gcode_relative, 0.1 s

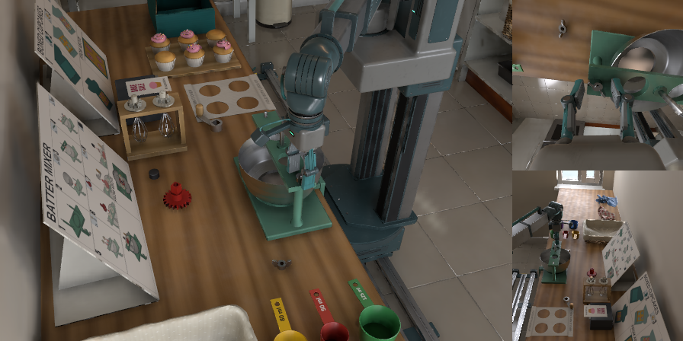R 456 582 153, 0 0 -100, 18 -98 0, 46. Base. Camera 784 1358 885, -22 -72 -65, -96 28 1

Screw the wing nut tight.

G91 G1 X0.4 Y-0.1 Z0.0 A0.0 B0.0 C0.0 S8.0
